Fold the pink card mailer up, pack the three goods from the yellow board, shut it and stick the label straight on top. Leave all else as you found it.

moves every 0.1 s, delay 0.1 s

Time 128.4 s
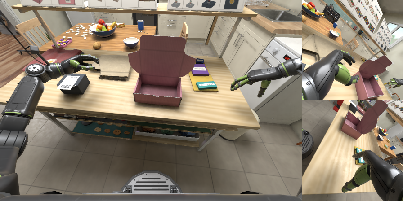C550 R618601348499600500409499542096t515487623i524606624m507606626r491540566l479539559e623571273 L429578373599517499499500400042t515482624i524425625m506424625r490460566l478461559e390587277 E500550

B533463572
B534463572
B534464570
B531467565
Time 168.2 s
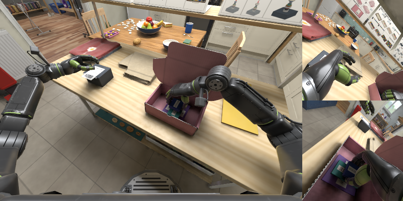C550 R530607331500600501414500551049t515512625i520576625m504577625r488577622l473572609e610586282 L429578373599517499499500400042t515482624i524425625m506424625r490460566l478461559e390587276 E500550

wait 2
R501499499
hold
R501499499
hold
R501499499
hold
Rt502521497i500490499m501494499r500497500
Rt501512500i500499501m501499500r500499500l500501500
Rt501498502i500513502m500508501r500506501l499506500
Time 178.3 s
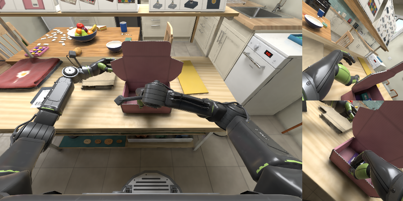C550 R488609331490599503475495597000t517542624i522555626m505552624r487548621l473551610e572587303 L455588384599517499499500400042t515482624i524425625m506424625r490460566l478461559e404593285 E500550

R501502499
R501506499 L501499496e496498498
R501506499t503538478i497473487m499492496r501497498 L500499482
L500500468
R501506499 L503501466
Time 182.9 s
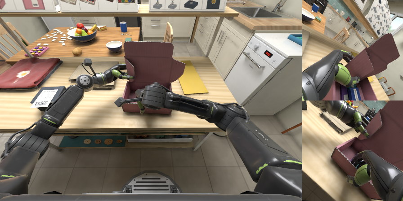C550 R488611331491600503475495597042t515518624i521576625m504574625r488572622l473576609e572588303 L476589370599517499499500400051t515490624i525423625m506424625r490461562l478460556e400597277 E500550

Rr500503500l500502500 Lt500501500m500501500r500500502
Lt500498500r500499503l501501503
Lt500496500
Lt500495500
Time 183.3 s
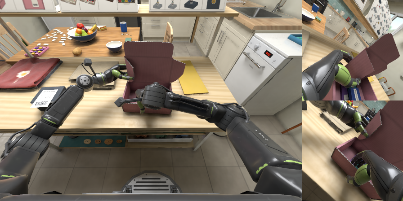C550 R488611331491600503475495597042t515518624i521576625m504575625r488575622l473578609e572588303 L476589370599517499499500400051t515491624i524425626m506425625r490460565l479461559e400597277 E500550

Lt500494500
Lt500494500
Lt500494500
Lt500495500
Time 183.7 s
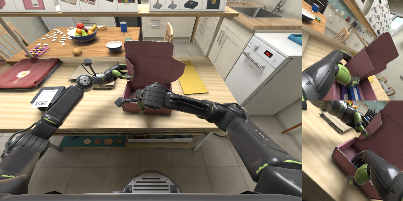C550 R488611331491600503475495597042t515518624i521576625m504575625r488575622l473578609e572588303 L476589370599517499499499400045t515485624i524425626m506425625r490460566l479461560e400597277 E500550

Lt500496500
Lt500497500
hold
hold
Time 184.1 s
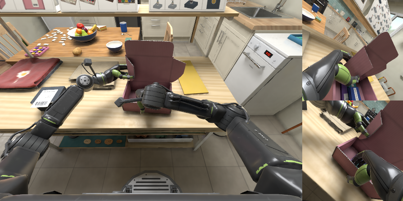C550 R488611331491600503475495597042t515518624i521576625m504575625r488575622l473578609e572588303 L476589370599517499499500400043t515483624i524425626m506425625r490460566l479461560e400597277 E500550

R502495499 L500498499
R504481499 L497498497t499499500
R507468500 L494498496
R512461499e505479509 L493498496
R521464500499500504500 L491497495501500500500
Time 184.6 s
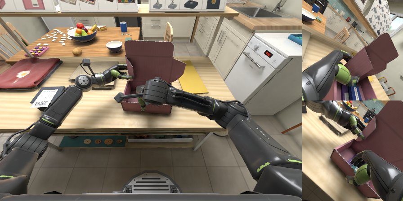C550 R490602331490599503475495597042t515518624i521576625m504575625r488575622l473578609e573582305 L474589369598517499499499400043t514482624i524425626m506424625r490460566l479461560e398597276 E500550

R539477506497500514500 L485497492
R554490511496500523500 L476499492t501500500i500500499m500501500
R560496513496500527500 L465499498t501501500
R560497513495500528500 L461499499t501500500
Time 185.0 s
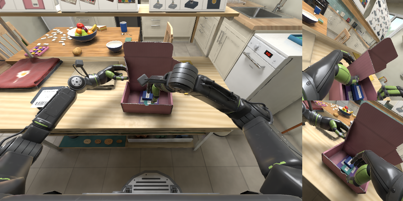C550 R507593335467595499477493597042t515518624i521576625m504575625r488575622l473578609e598586291 L465588367598517499499500400042t515482624i524425625m506425625r490460566l479461560e395596271 E500550

R558497513495500528500 L471500486t500499500
R557497513495500527500 L483501473t500499500
R556496512496500527500 L488501467i500500501
R555496514496501528500 L495501470500501503500e481491475
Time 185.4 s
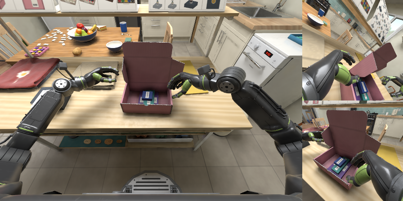C550 R530591341433574492480492598042t515518624i521576625m504575625r488575622l473578609e619587267 L454589360598518499499500400042t515482624i524425625m506425625r490460566l479461560e388596261 E500550

R553498519495502528500 L514500476502502513500
R548499527495504526500 L531500481504504523500
R537501539494507524500 L538499484505505527500
R526502548493508521500 L539500484505504527500
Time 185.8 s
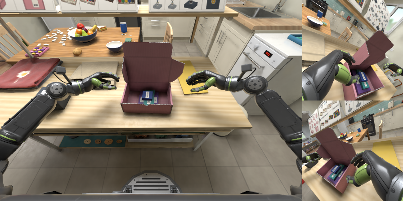C550 R551589351409542492488492599042t515518624i521576625m504575625r488575622l473578609e617593262 L461590350592540497495503400042t515482624i524425626m506425625r490460566l479461560e381585262 E500550

R518501550494508518500 L539500483506504527500
R509500547495507514500 L538500483506504527500
R495500543497504508500 L539499483506504528500
R484499539 L539500483505504527500
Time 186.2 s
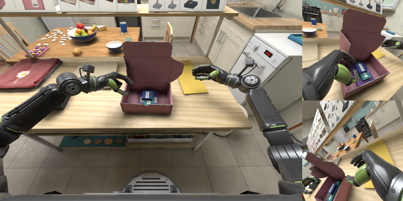C550 R558590373402518500500500600042t515518624i521576625m504575625r488575622l473578609e605597276 L477592343568573496487507401042t515482624i524425626m506425625r490460566l479461560e386581275 E500550

R481498534 L539500483505504527500
R484497527 L538501483505504527500
R491497513 L535501484505503524500
R497498502 L531501485505503521500
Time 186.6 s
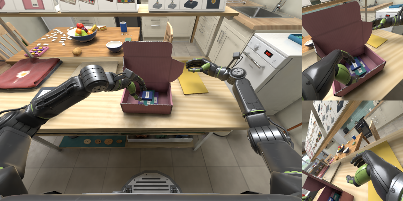C550 R551590386401517500500500600042t515518624i521576625m504575625r488575622l473578609e597594287 L493594336534594499478507403042t515482624i524425626m506425625r490460566l479461560e404578294 E500550

L526501487504503519500
L520501490503502515500
L510500495501501508500
L502499498
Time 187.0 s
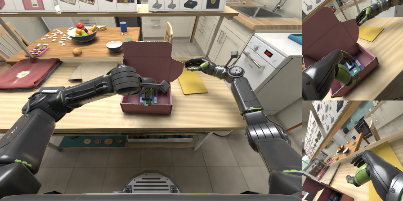C550 R551590386402517501501500600042t515518624i521576625m504575625r488575622l473578609e597594287 L502595332510599503473506404042t515482624i524425626m506425625r490460566l479461560e418574304 E500550

hold
R498498499
hold
L500500499t500498500i500504500m500502500
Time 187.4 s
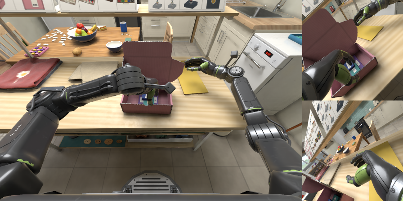C550 R551590386402517501501500600042t515518624i521576625m504575625r488575622l473578609e597594287 L502595332509600503473505404042t515482624i524425626m506425625r490460566l479461560e418574304 E500550

R500498498500501500500 L499504498500501500500t500495500i500506500m500505500
R501498497500502500500e505499496 L499510497i500506500
R502499496 L498514497500502500500t500496500i500504500m500505500
R502499495500502500500 L498515497t500496500
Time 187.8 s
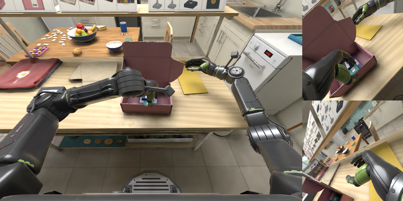C550 R552590386402517502502500600042t515518624i521576625m504575625r488575622l473578609e599594285 L502599331509600502472505404031t515477624i524431626m506431625r490460566l479461560e417576303 E500550

R491498494 L498515497t500497499i500503499
R477497493 L499513498t499500500i500501500
R468496493 L499513499t500496499i500503499m500502499
R465497492 L499513499t501489498i499505499m500506498r500500498l500500497
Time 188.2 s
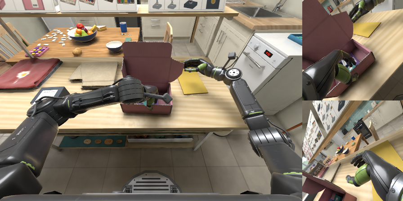C550 R544589383402517504504500600042t515518624i521576625m504575625r488575622l473578609e599596283 L502606331509600502471505404026t515474624i524434625m506433625r490460566l479461560e416580301 E500550

R475497494 L499509499t500501500i500499500m500500501r500500499l500501500
R489498497 L499503499t500503501m500498501r500500501l500500501
hold
R500499499 L500499499
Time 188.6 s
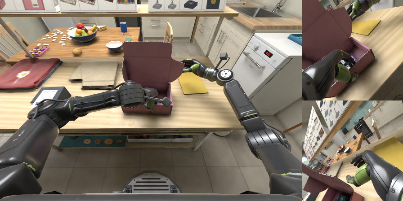C550 R538589382402517504504500600042t515518624i521576625m504575625r488575622l473578609e598597283 L502608331509600502471505404025t515474624i524433625m506433625r490460566l479461560e416581300 E500550

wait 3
L499499500
R499499499
hold
hold
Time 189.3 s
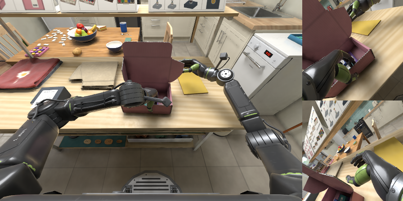C550 R538589382402517504504500600042t515518624i521576625m504575625r488575622l473578609e598597283 L502608331509600502471505404026t515474624i524433625m506433625r490460566l479461560e416581300 E500550

Lt500495500i500505500m500505500
R499498499
Lt500495500i500505500m500505500
Lt500496500i500505500m500505500
Lt500496500i500505500m500505500
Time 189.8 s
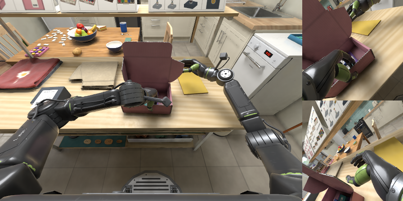C550 R538589382402517504504500600042t515518624i521576625m504575625r488575622l473578609e598597283 L502608331509600502471505404014t515468624i524439625m506439625r490460566l479461560e416581300 E500550

Lt500496500i500505500m500505500
Lt500496500i500500499m500505500
Lt499496500i500499500m500505500
Lt499496500m500505500
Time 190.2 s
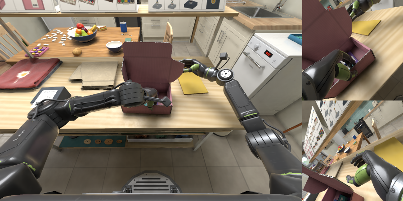C550 R538589382402517504504500600042t515518624i521576625m504575625r488575622l473578609e598597283 L502608331509600502471505404005t515463624i524441625m506446625r490460566l479461560e416581300 E500550

Lt500496500m500504500
Lt500496500m500500499
Lt500498499i499503499m500503498
Lt502482492i498511496m499510494r500500498l500500498
Lt504472486i497516494m499516492r500500497l501500497
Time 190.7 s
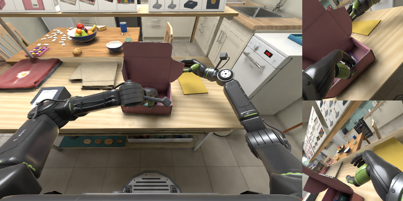C550 R538589382402517504504500600042t515518624i521576625m504575625r488575622l473578609e598597283 L502608331509600502471505404001t515460624i524441625m506447625r490460566l479461560e416581300 E500550

Li498513495
Lt503474487r500500497l501499497
Lr500500497
Lr500500497l500500498
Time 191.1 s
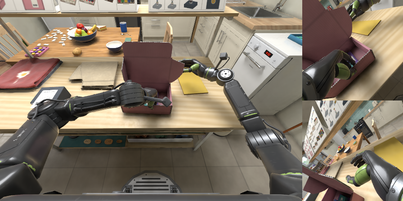C550 R538589382402517504504500600042t515518624i521576625m504575625r488575622l473578609e598597283 L502608331509600502471505404000t515458624i524444625m503449625r490460562l479460556e416581300 E500550

Lr500500497l500500498
L499500499
L499503499t502474487m502513492r500499497l500499498
R499499494 L499506499
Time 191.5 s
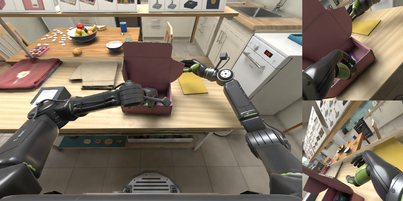C550 R538589382402517504504500600042t515518624i521576625m504575625r488575622l473578609e598597283 L502609331510600503471505404000t516458624i524444625m504449625r491460559l479460553e416582300 E500550

R498500479 L500506499500501500500t502471485i497514494m501514491l500499498
R497501468 Lt502468482i496516493m498516491r499499499
R494502469e519503477 Lt503464479i496517492m498517490r499499499
R490502475t500499501e514501483 Li497518492
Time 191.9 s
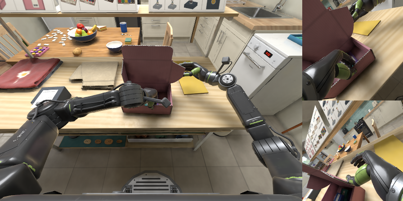C550 R537589372402517504504500600040t515520624i521576625m504575625r488575622l473578609e604599275 L502609331510599503470506405000t516458623i522444625m506449625r490459557l478459552e416582300 E500550

R485502479t500497501e508502487 Lm498518489r500499499
R481502482 Lt502464479
R477501487t500494501 Li494516492m498516490r500498499
R476500493t500493501
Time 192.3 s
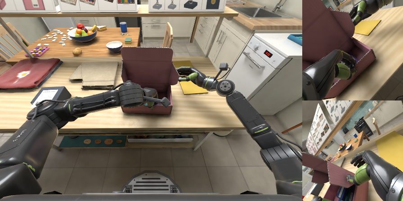C550 R530590365402517504504500600038t515522624i521576625m504575625r488575622l473578609e607600271 L501609332510599503471506405000t517459624i527445625m507450624r490458556l478459551e415582300 E500550

R475497500
R476496507t500494500
R479496511t501497500
R484497510
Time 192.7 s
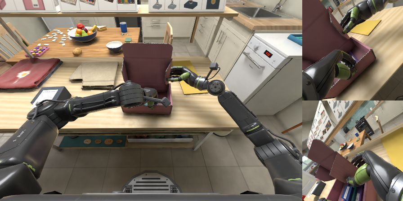C550 R521589367402517503503500600045t514515625i521576625m504575625r488575622l473578609e602600276 L501609332510599503471506405000t517459624i526445624m507450624r490457556l478459551e416582300 E500550

R491497506t501500500 Lt501464478i494517492m498515491
Rt501502500
Rt501503500
R500499499 Lm499516491
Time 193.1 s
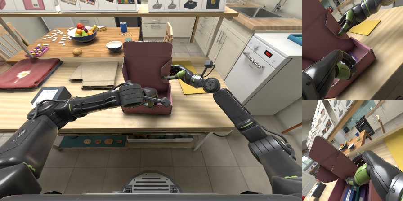C550 R518589368402517503503500600045t515515625i521576625m504575625r488575622l473578609e601600278 L502609332510599503471506405000t517458623i525444625m505450624r490457556l478459551e416582300 E500550

Rt501501500i500495500m500496500r500495500l500496500
R499499500m500495500
R498500501i500495500m500495500r500495500l500496500
R496500501i500495500m500495500r500495500l500496500
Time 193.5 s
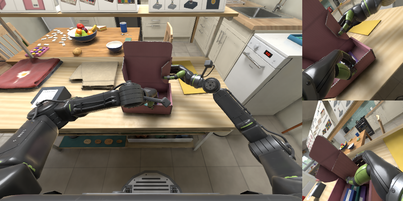C550 R518589369402517503503500600040t515515625i521571625m504570625r488571622l473574609e601600278 L502609332510599503471506405000t517458623i525444625m506449625r490457556l478459551e416582300 E500550

R496500501t500501500i500495500m500495500r500495500l500496500
R496499501i500495500m500495500r500495500l500496500
R497499501i500495500m500495500r500495500l500495500 Lt500464479
R497500501i500495500m500495500r500495500l500495500
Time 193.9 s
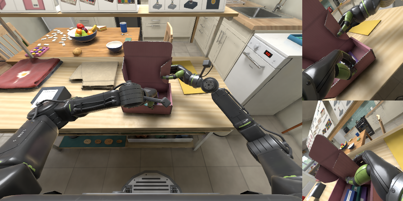C550 R517589369402517503503500600034t515515625i521564626m504564625r488564622l473569609e600600279 L502609332510599503471506405000t517458623i525444625m506449625r490457556l478459551e416582300 E500550

R497500501i500495500m500495500r500495500l500495500
Ri500494500m500495500r500495500l500495500
Ri500494500m500495500r500495500l500494500
Rt500505500i500499500m501500500r500495500l500492500
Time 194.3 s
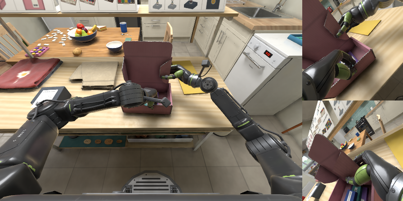C550 R516589369402517503504500600029t515515625i521559626m504559625r488558622l472562609e599600280 L502609332510599503471506405000t517458623i525444625m506449625r490457556l478459551e416582300 E500550

R499499499t502520496i500494497m500498498
Rt503536491i499486494m500494497r500496498
Rt505543484i499479490m500490495r501492497
Rt503528488i499481490r501491496
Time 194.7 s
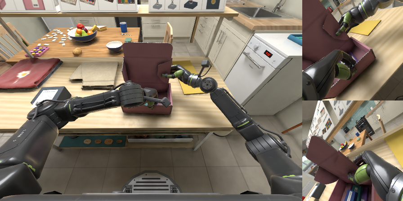C550 R516589369402517503504500600003t516536621i520553624m504555623r488555621l472556609e599600280 L502609332510599503471506405000t517458623i526444625m506449625r490457556l478459551e416582300 E500550

Rt503526488i499477490m501489497l500495500
Rt502522491i498481492m501491497r501493497l500496500 Lt499470484i495515493m499513493
Rt501509497i499494498m500497499r500498499l500499500 Lt499488496i498506498m500505498
Rt500501499i500503499m500503499r500502500l500502500 Lt500501500i501499500m500499500
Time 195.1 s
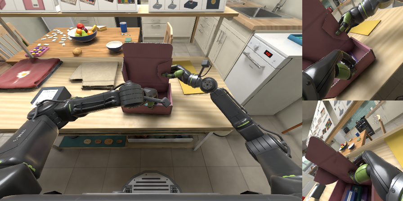C550 R516589369402517504504500600003t516534622i522552624m504553624r488553621l472553610e599600279 L502609332510599503471506405000t516459623i524444625m506449625r490457556l478459551e416582300 E500550

Rt500499499i499505499m500505499r500505500l500504500 Lt500503500i501497500m500497500
Rt500497500i500506500m500506500r500505500l500506500 L500505498t500504500i501495500m500495500
R500499499t499483501i499521501m499519501r500523500l501518500 Lt499516500i500484500m500483500r500500503l500501503
Rt499466501i500535500m500525502r500528501l500528500 Lt499527500i500475500m500475500r500502506
